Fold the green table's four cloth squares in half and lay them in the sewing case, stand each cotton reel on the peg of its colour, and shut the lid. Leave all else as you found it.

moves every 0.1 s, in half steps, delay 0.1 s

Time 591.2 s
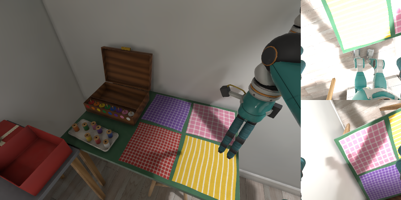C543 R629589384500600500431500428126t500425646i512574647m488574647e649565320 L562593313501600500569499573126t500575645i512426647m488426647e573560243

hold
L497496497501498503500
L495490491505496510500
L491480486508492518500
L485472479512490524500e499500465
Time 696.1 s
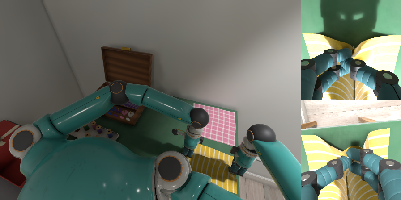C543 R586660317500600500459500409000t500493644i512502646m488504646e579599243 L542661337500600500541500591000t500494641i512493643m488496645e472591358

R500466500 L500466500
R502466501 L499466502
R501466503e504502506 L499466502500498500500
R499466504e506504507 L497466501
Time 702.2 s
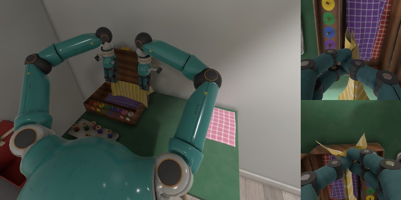C543 R494620405500600500462500407000t500493644i512502646m488504646e549581360 L449620423501600500537499593000t500494641i512493643m488496645e383579391

R446500545 L445500547e479502494
R446500545 L448500546
R446502543500500500500 L446502543500500500500
R448506540 L446506539
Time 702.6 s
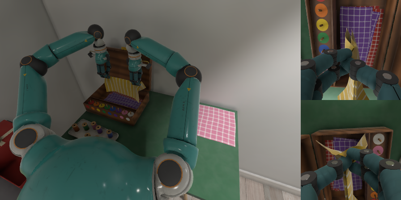C543 R481620416500600499462500407000t500493644i512502646m488504646e529581366 L436620434501600500537500593000t500494641i512493643m488496645e377581390

R456512530 L457510528
R467514517 L467512517
R484508507 L484508507
R495502502 L495504502
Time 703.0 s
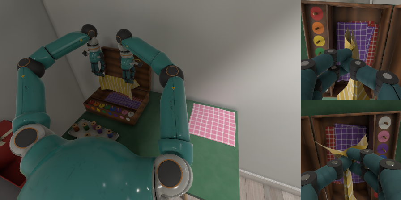C543 R473622422500600499462499407000t500493644i512502646m488504646e520582368 L427622440501600500537500593000t500494641i512493643m488496645e375582390

R500500500
L500500500
hold
hold
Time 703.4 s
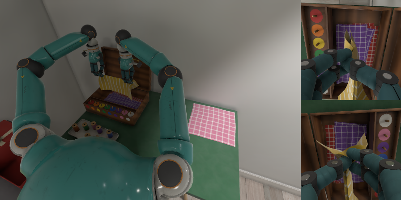C543 R472623422500600500462500407000t500493644i512502646m488504646e520583368 L427622440501600500537500593000t500494641i512493643m488496645e374583390

hold
R499504497 L502504501499500502500
R499510497 L504510501
R501518498502500501500 L504520501
R501526498 L502528501
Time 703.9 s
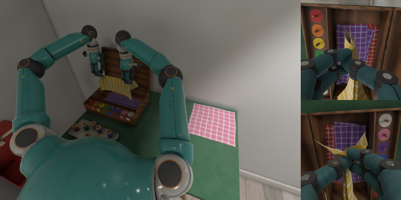C543 R472624422500600500462500407000t500493644i512502646m488504646e520583368 L427623440500600500537500593000t500494641i512493643m488496645e375583390

R500530500 L500532500
R500532500 L500532500
R500532500 L500530500
R500530500 L500530500
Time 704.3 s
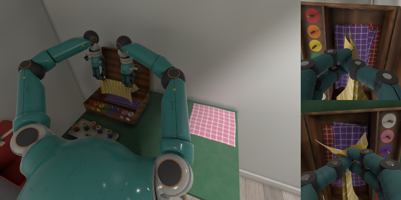C543 R472631422500600500462500407000t500493644i512502646m488504646e523587369 L427631440500600500537500593000t500494641i512493643m488496645e373586391

R500530500 L500532500
R499530502 L501530503
R502520507503500499500 L503520508503500497500
R506512513508500497500 L506512513508500497500
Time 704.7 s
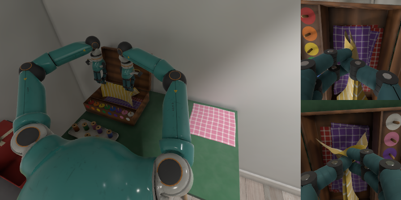C543 R472637422500600501462501407000t500493644i512502646m488504646e524590370 L427637440500600500537500593000t500494641i512493643m488496645e372589391

R510506519510500495500 L508504518510500495500
R509502521510500495500 L509502521510500495500
R508502523510500495500 L508502523510500495500
R506502522510500495500e501490498 L507502520512500496500e503496499
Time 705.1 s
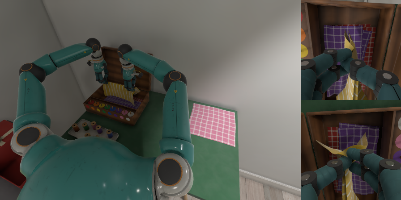C543 R474638426503600507463508408000t500493644i512502646m488504646e525589370 L429638444503600506537493593000t500494641i512493643m488496645e372589391

R507502520512500496500 L509502521512500496500e497496497
R507500520512500496500 L509502521512500496500
R509504521510500495500 L507504520510500495500
R507504520510500495500 L508504518510500495500
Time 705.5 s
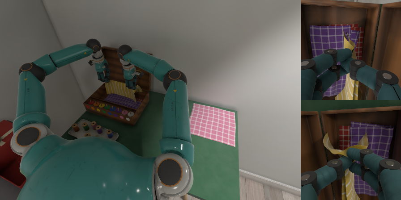C543 R476639430506599515463516409000t500493644i512502646m488504646e525588370 L431639449506599515537484592000t500494641i512494643m488496645e372589391

R506504517511500498500 L506504517510500495500
R508502518512500496500 L506504517510500495500
R508504518510500495500 L507502520512500496500t500484489
R506504517510500495500 L507502520512500496500
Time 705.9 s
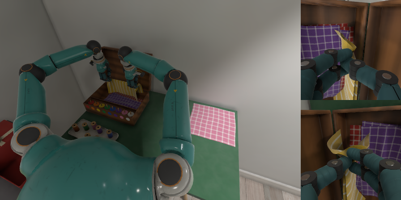C543 R477639435509597523464525410000t500493644i512502646m488504646e525588369 L432639453509597522536476590000t500494641i512494643m488497645e371590391

R508504518510500495500 L505504519510500495500
R508502518510500495500 L506504517510500495500
R505502515510500497500 L507502516509500495500
R505502510507500498500 L505502510506500496500
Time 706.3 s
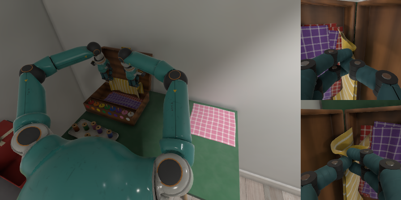C543 R479640439513594530465533412000t500493644i512502646m488504646e525588369 L434640457512595530536468588000t500494641i512494643m488497645e371591391

hold
L500500500502500501500
hold
hold
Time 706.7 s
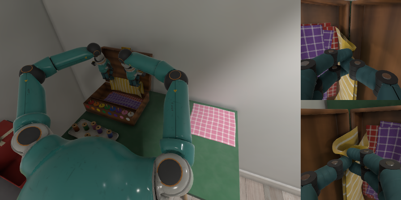C543 R480640440513593533465536413000t500493644i512502646m488504646e526588369 L435640458513593533535464587000t500494641i512494643m488497645e370591391

hold
hold
R500504500 L500504500
R500510500501502498500 L500510500
R498516499503502499500 L500516500503500499500
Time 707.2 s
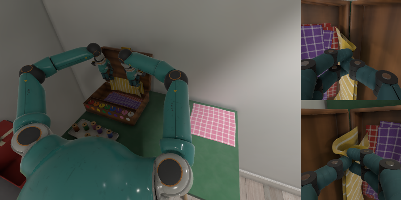C543 R480641440513593533465536414000t500493644i512502646m488504646e526589370 L435641458513593533535464587000t500494641i512494643m488497645e370592391

R496518499 L498518499
R498518495503500499500 L497518497503500499500
R497518492 L497518492503500499500
R497516490 L495516490503500499500
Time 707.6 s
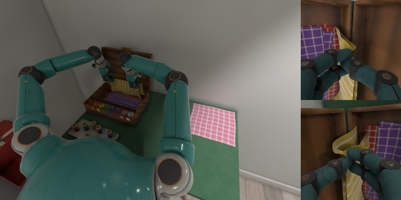C543 R479644440514593535465538414000t500493644i512503646m488504646e526590370 L435644458514593535535463586000t500494641i512494643m488497645e369593391

R496514488503500499500 L494514487
R495514485 L495514485503500499500
R495514485 L495514485
R495514485502500501500 L492514486
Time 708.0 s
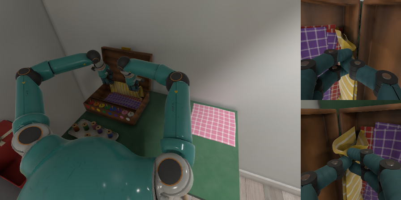C543 R478647437515592536465539415000t500493644i512503646m488504646e528590370 L434647455515592536535461585000t500494641i512494643m488497645e366594390

R495514485503500499500 L492514486501500498500
R495512485 L495514485
R492512486 L495514485
R494514487 L494512487
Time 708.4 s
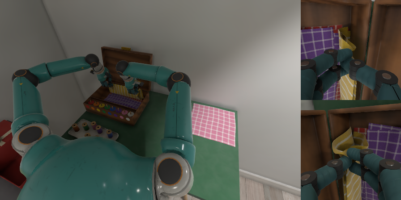C543 R477651434516591537465541415000t500493644i512503646m488504646e529591370 L432651452515592537534460585000t500494641i512494643m488497645e362595388

R495514485497500501500 L494512487499500502500
R495512485 L493514484
R495512485497500501500 L492514486497500501500
R495514485 L492514486e495498496
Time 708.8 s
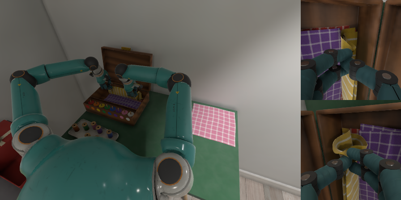C543 R476653431515592536465539415000t500493644i512503646m488504646e529592370 L431654449515592537535461585000t500494641i512494643m488497645e360596387

R493514484497500501500 L494512487497500501500e495496496
R495514485 L495512485e495498496
R495512485497500501500 L495514485497500501500
R495514485495500502500 L493512484495500502500
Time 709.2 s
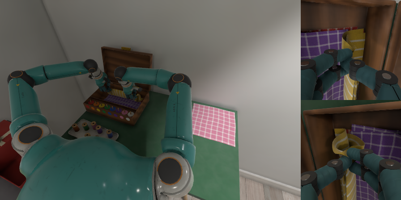C543 R474656428514592535465538415000t500493644i512503646m488504646e530593370 L430656446514592535535462586000t500494641i512494643m488497645e359595386

R492510486492500503500 L492510486492500503500
R494512487490500503500 L494512487490500503500
R495510485490500503500 L495512485490500503500
R493510484492500503500 L495510485492500503500
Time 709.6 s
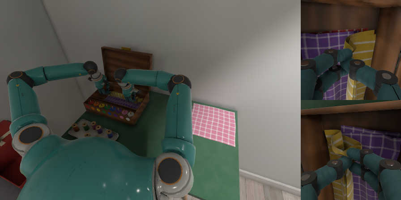C543 R473659425513594531464533413000t500493644i512503646m488504646e530594370 L428659443512594531536467587000t500494641i512494643m488497645e358595386

R495510485492500503500 L493510484492500503500
R496510488492500503500 L494510487492500503500
R497508492 L497508492495500502500
R499504497497500501500
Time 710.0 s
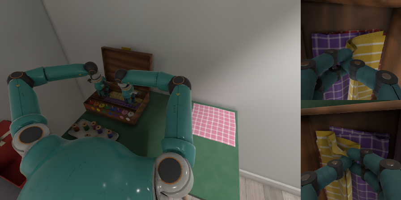C543 R472661421510596525464527411000t500493644i512502646m488504646e530596371 L427661439510596525536474589000t500494641i512494643m488497645e359596386

hold
hold
R500496496 L499496497
R498494493 L498494495
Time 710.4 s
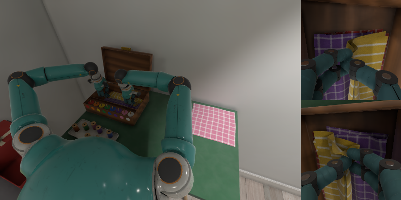C543 R472662421510597524464526410000t500493644i512502646m488504646e530596371 L427661439510597524536474589000t500494641i512494643m488497645e358596386

R497492492 L497492492497500501500
R497492492497502501500 L497494492
R499494491 L496494494
R498494493 L496494494
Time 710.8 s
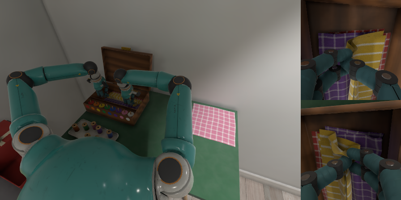C543 R471660419509597523463525411000t500493644i512502646m488504646e531595370 L426660437509597523537475590000t500494641i512494643m488497645e358595385

R498496495
Lt500484489
hold
hold
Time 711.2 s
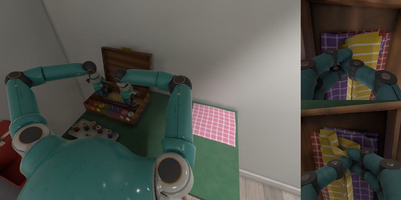C543 R471659418509597523463525411000t500493644i512502646m488504646e531595370 L426659437509597523537475590000t500492640i512494643m488499644e357595385

hold
Rt500520488i500483490m500483490 L501500498t500488492i500509496m500513494
Rt500508495i500496496m500496496 Lt500504499i500500499m500500498
R500498500500498500500t500492501i500512500m500511500 L500498500497500501500t500517503i500490503m500486502
Rt500486502i500517501m500516501 Lt500523504i500486503m500483502
R501498503t500484503i500517501m500516501 L502498501m500483503
R501498503t500490502i500510501m500509501 Lt500519505i500492502
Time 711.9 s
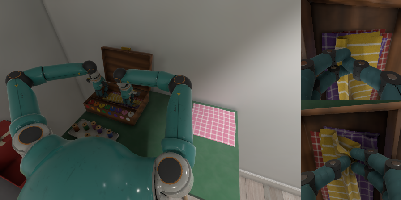C543 R471659418509597523463525410006t500488644i512511646m488511646e531595370 L426659437509597522537476590000t500502641i512488645m488493644e358595385

Rt500497500i500504500 L501498498
R500498500
R498494495498500499500 L499494497
R497488492497500501500 L498488495
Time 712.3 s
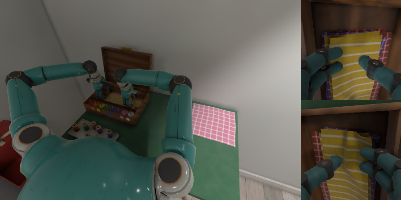C543 R471659419509597523463525410024t500479646i512520647m488520647e531595370 L426659437509597522537476590022t500520646i512480647m488481647e358595385

R495478490497500501500i500499500 L495478490497500501500
R497470490495500502500 L495470490495500502500
R498464493495500502500 L497464492495500502500
R499464497495500502500 L500464496493500502500
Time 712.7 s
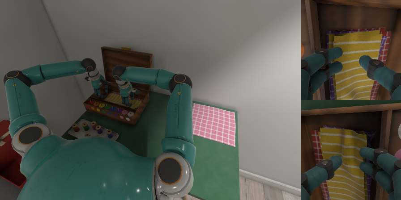C543 R470654417508598520463522410023t500479645i512520647m488520647e531593370 L425654435508598520537478590023t500521646i512480647m488481647e357593384

R501464498493500502500 L501464498493500502500
R501464498493500502500 L500464500494500504500
R498462499493500502500 L498462499494500504500
R498462499495500502500 L499462497493500502500
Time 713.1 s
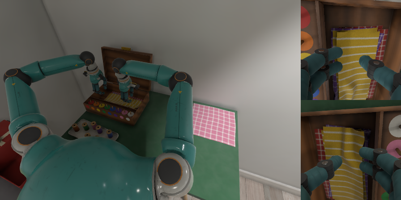C543 R470647416507599516463517409023t500479645i512520647m488520647e530590369 L425647434506599516537483591023t500521646i512480647m488481647e359591385

R499464497495500502500 L499464497493500502500e514482503
R500464500495500502500 L500464500494500504500
R500470500495500502500 L500470500497500503500
R498480499495500502500 L501480498497500501500
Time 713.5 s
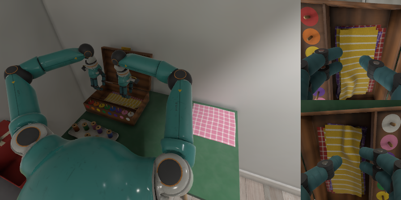C543 R470638416505599512463513408023t500479645i512520647m488520647e529587368 L425638434504599511537488592023t500521646i512480647m488481647e361588385

R499490497 L498490499
L500496500
hold
hold
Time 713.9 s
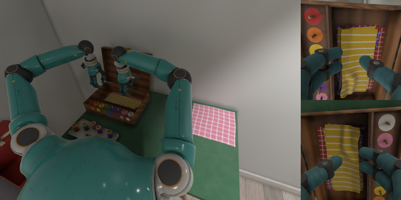C543 R470636415504599509463510408023t500479645i512520647m488520647e528586368 L425636434504599510537490592023t500521646i512480647m488481647e362587385

R518500498500498500500t500497500i500503500m500503500 L517500496497498501500t500503500i500497500m500497500
R539500494500496500500e540494490 L537500489497496501500
R563500488497494501500t500498500e560494485 L559500480497494501500
R577500485496492500500 L574500475497492501500
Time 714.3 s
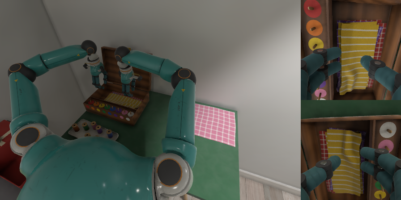C543 R475636414504599510464510407028t500477645i512522647m488522647e532585367 L430636432503600508536491593028t500523646i512478647m488478647e365586387

R586502484496492500500 L581500474497492501500
R586500484497492501500 L581500474497492501500
R584500483497492501500 L579500475497492501500e561490520
R584500483496492500500 L579500475498492499500e563488516
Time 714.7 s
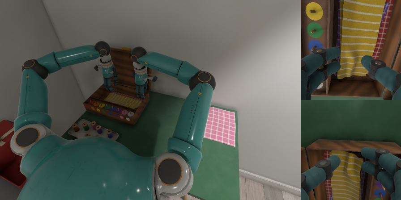C543 R493636410502600507470508405029t500476645i512522647m488523647e549586362 L447636426502600506530493595029t500523646i512478647m488478647e377585392

R583500485496492500500 L580500476496492499500e565492515
R586500484496492500500 L581500474496492500500e568492512
R586500484497492501500 L579500473497492501500
R584500483497494501500 L579502473497492501500
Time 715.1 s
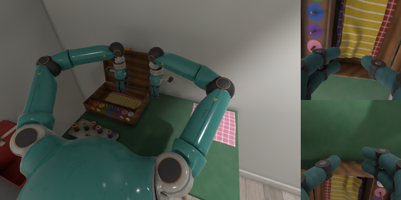C543 R511636407501600505476505403029t500476645i512522647m488523647e563587354 L464636420501600504524496597029t500523646i512478647m488478647e391583395

R583500485496492500500 L581500474497492501500
R580500486496492499500 L577500474498494499500
R567500488498494499500 L562500479498494499500
R547500490498496499500 L544500487498496499500
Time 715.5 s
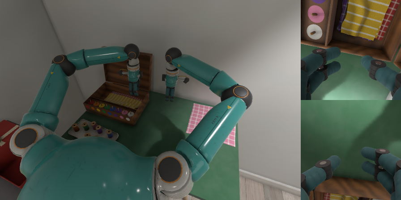C543 R529636403501600503481503402029t500476645i512522647m488523647e574589345 L481636414500600502519498598029t500523646i512478647m488478647e407583396

R524500494 L524500494498498499500
L507500498
R499500502500500500500
hold
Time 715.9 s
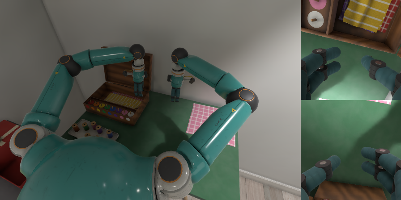C543 R534636402501600502483502402029t500476645i512522647m488523647e577589342 L486636413500600501517499598029t500523646i512478647m488478647e413583395

R500500500
B500496495
B500490486
B501482476
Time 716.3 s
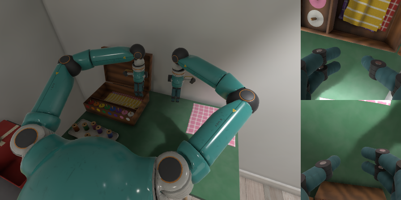C543 R537636400501600502481502402029t500476645i512522647m488523647e579589339 L489636412501600501519499598029t500523646i512478647m488478647e417583395

B501476468
B500471461
B500468457
B500467455
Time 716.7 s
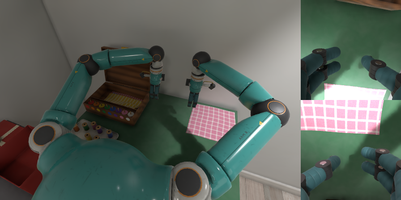C543 R558636390501600502472502404029t500476645i512522647m488523647e592589327 L511636406500600501528499596029t500523646i512478647m488478647e434583396

B500467456
B500469459
B501474464
B501479471
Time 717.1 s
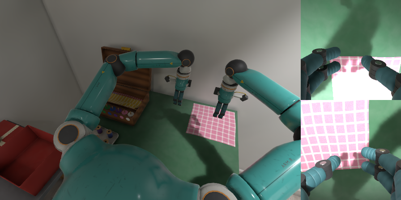C543 R584636371501600502460502409029t500476645i512522647m488523647e610589305 L540636394500600501540499591029t500523646i512478647m488478647e463583394

B500485480
B500492490
hold
hold
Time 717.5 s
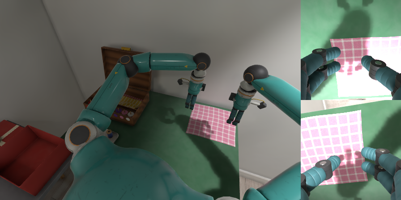C543 R594636363501600502455502411029t500476645i512522647m488523647e618590293 L552636388500600501545499589029t500523646i512478647m488478647e477583392

hold
hold
hold
hold
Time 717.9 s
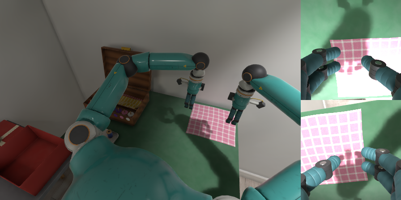C543 R594636364501600502455502411029t500476645i512522647m488523647e618589294 L551636388501600501545499589029t500523646i512478647m488478647e476583392

hold
R508502507 L507502505
R519504518500498500500 L515504510500498500500
R530508529500496500500 L523506518500496500500
R537508536497494501500 L528508522500494500500
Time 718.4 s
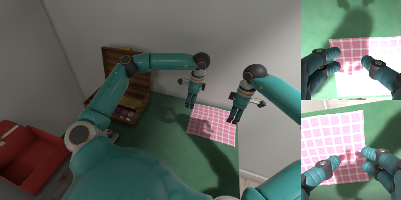C543 R595636365501600502456502410029t500476645i512522647m488523647e617590295 L552636389501600501545499589029t500523646i512478647m488478647e478583391

R540508539497494501500 L532510523500494500500
R540508539500494500500 L532508523498494499500
R541510538500496500500 L532508523498494499500
R539508537500496500500 L530508522
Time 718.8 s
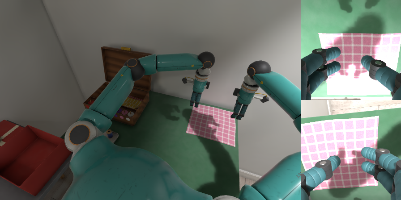C543 R604638373500600500459500409029t500476645i512522647m488523647e615592301 L559638394500600500541500591029t500523646i512478647m488478647e485586389

R533506532500496500500 L525508518500496500500
R521504523 L519504512
R511502511501498498500 L510502506
R503500503
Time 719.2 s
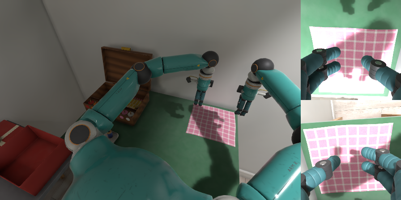C543 R611639380499600500462499408029t500476645i512522647m488523647e612594307 L564639398500600499538500593029t500523646i512478647m488478647e491588385

hold
hold
R500510500 L502510501
R500522500 L502520501
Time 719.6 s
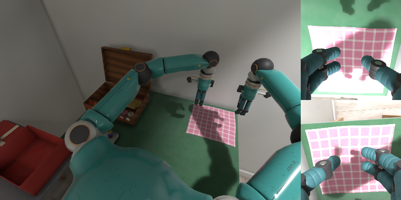C543 R611639380500600500462500407029t500476645i512522647m488523647e612594307 L565639398500600500538500593029t500523646i512478647m488478647e492588385

R502534501 L502534501
R502542501 L501542503
R500548500 L501548503
R500548500 L504548501
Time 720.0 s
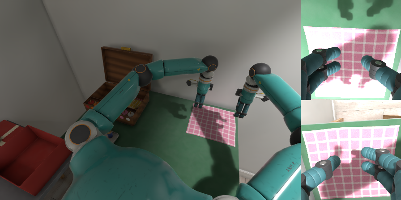C543 R612646380500600500462500407029t500476645i512522647m488523647e613597307 L565646399500600500538500593029t500523646i512478647m488478647e492591386

R501548498 L504548501
R500546500 L504546501
R500548500 L502546501
R500548500 L502546501
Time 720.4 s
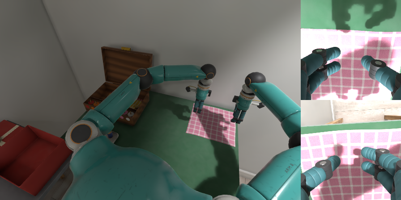C543 R612658380500600500462500407029t500476645i512522647m488523647e614603306 L566658399500600500538500593029t500523646i512478647m488478647e492598388

R500548500 L502548501
R500544500 L502546501
R500536500e501512503 L500538500
R500526500e500504500 L500526500
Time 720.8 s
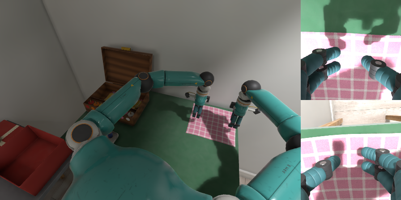C543 R612667380500600500462500407029t500476645i512522647m488523647e615606306 L566667399500600500538500593029t500523646i512478647m488478647e493602388

R500514500 L499512502
L500502500
L498504499499500502500
hold
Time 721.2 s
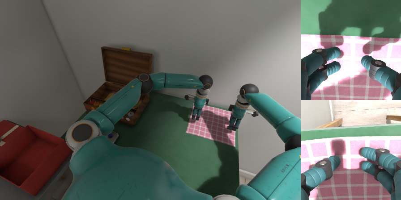C543 R612670380500600500462500407029t500476645i512522647m488523647e615607306 L566670399500600500538500593029t500523646i512478647m488478647e493604388

hold
hold
R500502500 L500502500
R500504500 L500506500
R500508500 L500508500
